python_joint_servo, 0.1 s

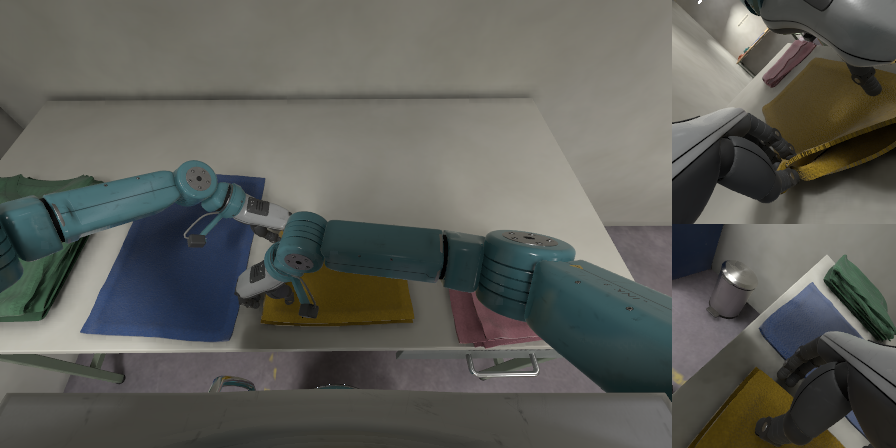R joints 51 2 -87 82 53 -56 -11, 319 127 831, 0 -11 -99, 0 99 -11, 51, tips 15 14 124, 21 79 125, 4 80 125. L joints 60 37 -88 76 115 -41 -75, 450 115 837, 1 -14 -99, -3 99 -14, 0, tips 15 -42 122, 25 -56 125, 4 -57 125. Torso joints 383. Base. Head 0 57. Camera 114 0 1426, 54 0 -84, 0 -100 0
right.servo_j([0.892, 0.040, -1.516, 1.439, 0.922, -0.970, -0.196])
right.gripper.move(0.051)
right.move_thumb(0.015, 0.014, 0.124)
right.move_index(0.021, 0.079, 0.125)
right.move_middle(0.004, 0.080, 0.125)
left.servo_j([1.044, 0.647, -1.527, 1.328, 2.008, -0.723, -1.313])
left.gripper.move(0.000)
left.move_thumb(0.015, -0.042, 0.122)
left.move_index(0.025, -0.056, 0.125)
left.move_middle(0.004, -0.057, 0.125)
torso.move(0.383)
base.move(0.000, 0.000, 0.000)
head.move(0.000, 0.998)

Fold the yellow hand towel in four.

right.servo_j([0.876, 0.034, -1.524, 1.407, 0.916, -0.943, -0.215])
right.move_index(0.021, 0.080, 0.125)
left.move_thumb(0.019, -0.068, 0.109)
left.move_index(0.020, -0.038, 0.117)
left.move_middle(0.005, -0.046, 0.120)
